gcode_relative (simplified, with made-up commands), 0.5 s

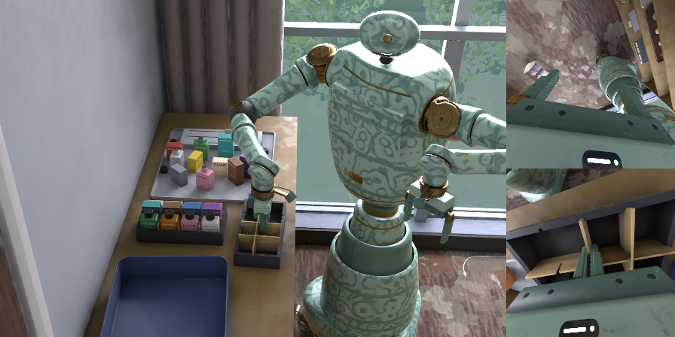R 474 -76 50, 0 0 -100, 73 68 0, 3. L 284 358 217, 0 0 -100, 0 -100 0, 110. Base. Camera 1517 1092 1352, -54 -62 -57, -76 65 0

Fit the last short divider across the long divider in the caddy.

T1 G91 G1 X-0.7 Y0.0 Z11.4 A0.0 B0.0 C0.0 S14.2
